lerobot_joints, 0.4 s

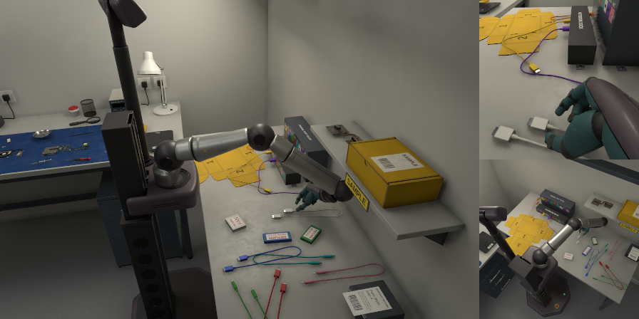R joints 15 76 -16 45 -135 -104 82, 545 -91 892, -60 12 -79, 19 98 0, 16, tips 15 25 124, 15 68 125, 6 44 75, -10 40 66, -22 39 59. Torso joints 726. Base. Camera 151 -1165 1819, 13 84 -53, 98 -17 -4
{"j1.pos": 14.7, "j2.pos": 76.5, "j3.pos": -16.1, "j4.pos": 45.4, "j5.pos": -135.4, "j6.pos": -103.8, "j7.pos": 82.1, "grip.pos": 17, "thumb_x.pos": 15.1, "thumb_y.pos": 24.8, "thumb_z.pos": 124.4, "index_x.pos": 14.9, "index_y.pos": 68.3, "index_z.pos": 125.3, "middle_x.pos": 6.4, "middle_y.pos": 43.5, "middle_z.pos": 74.8, "ring_x.pos": -9.8, "ring_y.pos": 40.1, "ring_z.pos": 66.3, "little_x.pos": -21.6, "little_y.pos": 38.9, "little_z.pos": 59.3, "t1.pos": 726.0, "forward.pos": 0.0, "left.pos": 0.0, "turn_left.pos": 0.0}

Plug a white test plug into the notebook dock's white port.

{"j1.pos": 13.7, "j2.pos": 75.8, "j3.pos": -15.1, "j4.pos": 51.9, "j5.pos": -137.6, "j6.pos": -99.5, "j7.pos": 77.8, "grip.pos": 17, "thumb_x.pos": 15.2, "thumb_y.pos": 24.7, "thumb_z.pos": 124.5, "index_x.pos": 14.7, "index_y.pos": 68.2, "index_z.pos": 125.3, "middle_x.pos": 6.3, "middle_y.pos": 42.8, "middle_z.pos": 74.3, "ring_x.pos": -9.9, "ring_y.pos": 40.9, "ring_z.pos": 65.8, "little_x.pos": -21.4, "little_y.pos": 38.9, "little_z.pos": 59.2, "t1.pos": 724.9, "forward.pos": 0.1, "left.pos": 0.0, "turn_left.pos": 0.0}
